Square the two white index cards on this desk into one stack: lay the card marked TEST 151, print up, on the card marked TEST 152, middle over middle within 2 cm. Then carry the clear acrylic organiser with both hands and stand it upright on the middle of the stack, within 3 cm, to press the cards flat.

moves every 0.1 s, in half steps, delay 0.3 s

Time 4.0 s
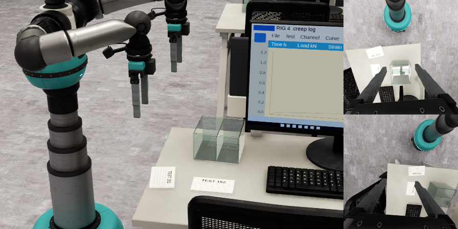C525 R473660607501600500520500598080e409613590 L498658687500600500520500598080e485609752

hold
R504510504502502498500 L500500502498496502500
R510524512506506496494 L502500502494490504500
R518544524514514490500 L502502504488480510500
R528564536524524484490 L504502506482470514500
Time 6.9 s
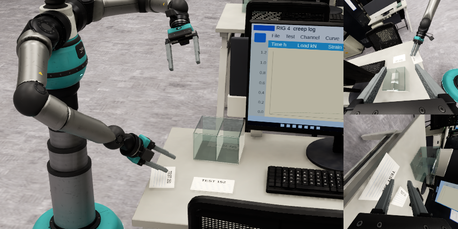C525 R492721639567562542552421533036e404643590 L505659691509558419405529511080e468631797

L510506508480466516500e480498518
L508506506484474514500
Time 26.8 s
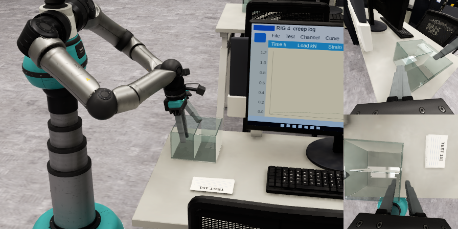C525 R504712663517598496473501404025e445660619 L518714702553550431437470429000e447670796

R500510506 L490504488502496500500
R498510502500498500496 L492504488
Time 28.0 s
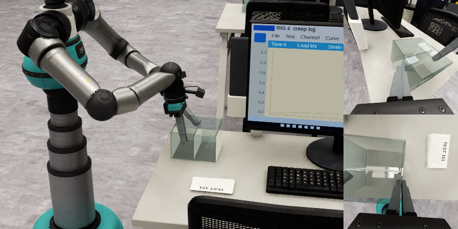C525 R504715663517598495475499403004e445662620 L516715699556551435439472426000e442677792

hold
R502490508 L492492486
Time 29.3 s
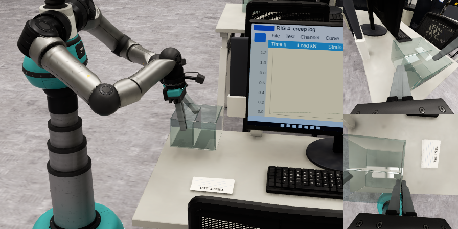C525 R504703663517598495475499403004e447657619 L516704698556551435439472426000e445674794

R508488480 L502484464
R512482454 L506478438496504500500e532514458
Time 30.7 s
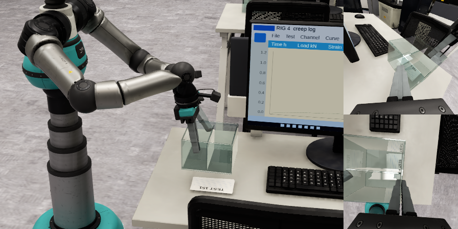C525 R512699615517599496476500403004e436648604 L524699651545551427429472436000e465677756

R508530504 L492520482
R506514508
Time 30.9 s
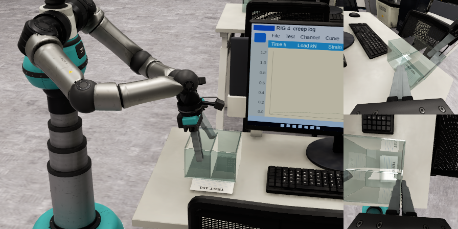C525 R514703609517599496476500403004e437648604 L526703645544552427428472437000e466676749

L490494488
hold
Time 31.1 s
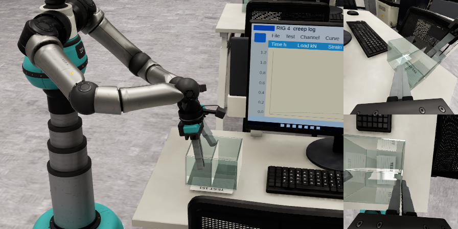C525 R514707608517599496476500403004e437650605 L526708644544551426427472437000e465677746

hold
R506512508 L492502486
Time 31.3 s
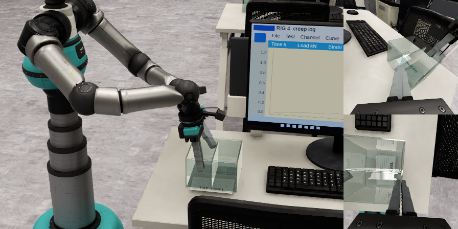C525 R514709608517599496476500403004e437650605 L526709644544551426427472437000e465678746

R506522508 L492512486
R506524510 L492512488
R506518510 L492508488
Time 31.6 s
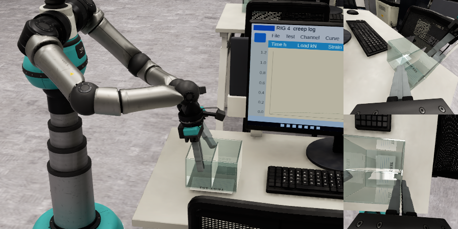C525 R514709608517599496476500403004e437650605 L526709644544551426427472437000e465678746

R506514510 L490502486
R506508510 L490498486
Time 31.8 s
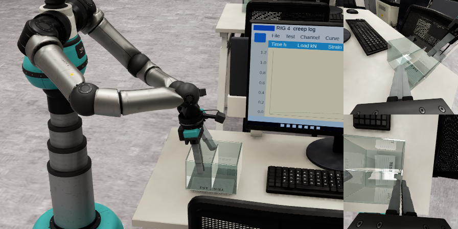C525 R514711608517598496476500403004e437651605 L526711644544551426427472437000e464678745

R506504510
hold
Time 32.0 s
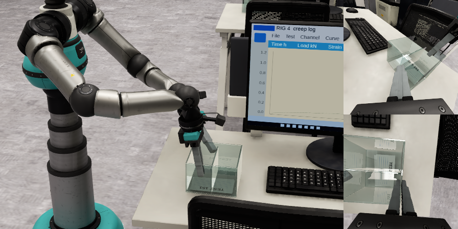C525 R514713608517598496476500403004e437652606 L526713644544551426427472437000e464678745

hold
R506502510500502498519 L494492494
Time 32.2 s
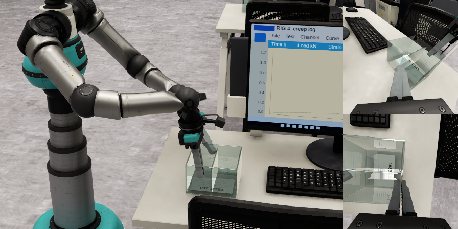C525 R514714608517599496476500403004e437652606 L526714644544551426427472437000e464679745

R506500510500502500528 L496492502
R506488508 L494490512
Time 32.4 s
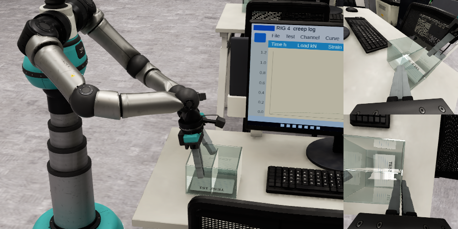C525 R514714608517598496476500403004e437652606 L526714644544551427427472437000e464679745

R502470504498502500521 L496492524498502500510
R494448500 L492488542500500500509
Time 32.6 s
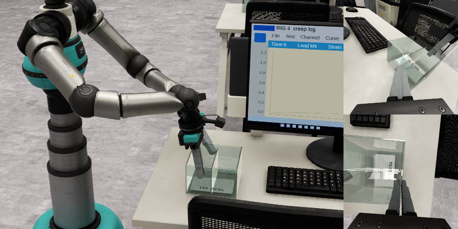C525 R514714608517598496476500403005e437652606 L526714644544551426427472437000e464679745

R490430502500500500515 L488482556500500500540
R482418504 L484476564500500500538e496494572
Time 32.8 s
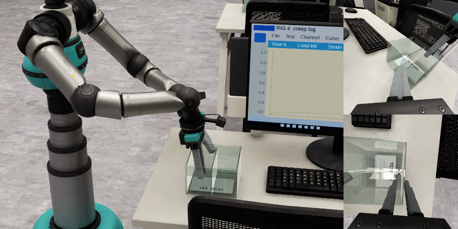C525 R515713609517599496476500403024e438652606 L526713645543550425427472438000e464679747

R472420506500500500523 L480472564500500500540e494490572
R466430506 L480472558500502500540e490492564
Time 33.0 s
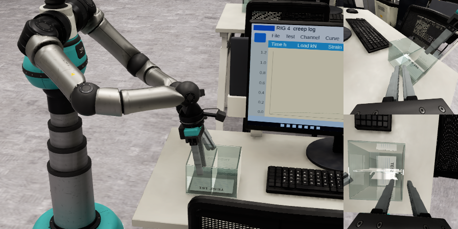C525 R514706609517598495475500403041e437649604 L524711651543550425427472438009e463679755

R466444506500500500523 L482476548498502502540e490492552
R474464506 L488484532500500502540e494492536
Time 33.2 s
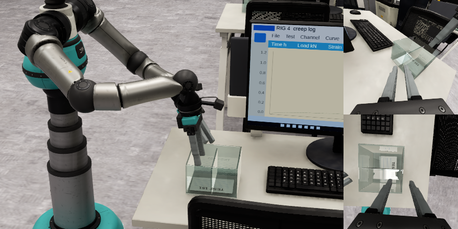C525 R512697610517598496476500403053e434645602 L522708658544550425427472438027e462678763

R484478504 L494488520
R492490500
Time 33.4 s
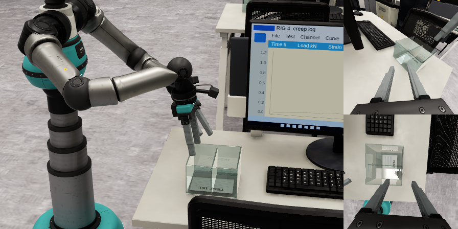C525 R509691610518598495476500403066e433644600 L520706663543550425426472439040e461678766

L500500502
hold
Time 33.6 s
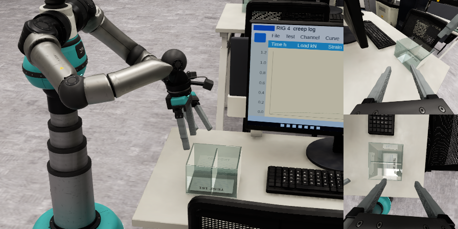C525 R505686611518598495475500403080e431642598 L519704667543550425426471439063e460677771

hold
L500500500
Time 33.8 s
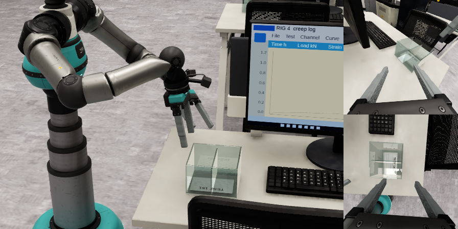C525 R505685611518598495475500403080e430642598 L519703668543550425427471439080e460677772

hold
hold
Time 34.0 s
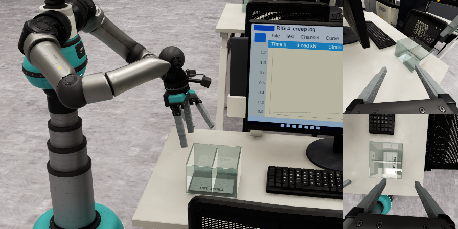C525 R505685611518598496475500403080e430642598 L519703668543550425427471439080e460677771

hold
hold
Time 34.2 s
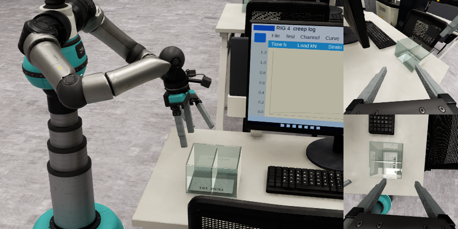C525 R505685611518598496475500403080e431642598 L519703668543550425427471439080e460677771

hold
hold
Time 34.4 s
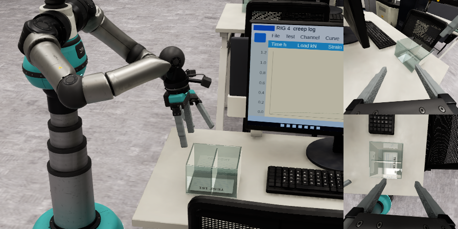C525 R505685611517598496475500403080e431642598 L519703668543550425427471439080e460677771

hold
hold
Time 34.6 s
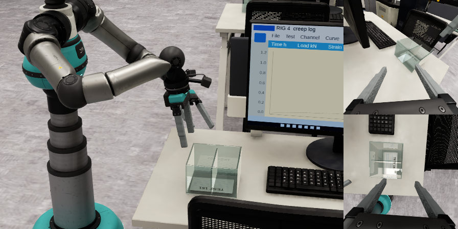C525 R505685611518598496475500403080e431642598 L519703668543550425427471439080e460677771

done
